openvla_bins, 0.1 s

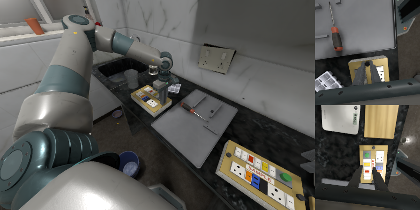R 468 174 323, -5 67 74, -72 49 -49, 37. L 37 -22 676, 0 70 71, -72 50 -49, 17. Base. Camera 1388, 0 -71 -71

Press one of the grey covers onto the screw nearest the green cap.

128 128 128 128 128 128 74 128 128 128 128 128 128 1 128 128 128
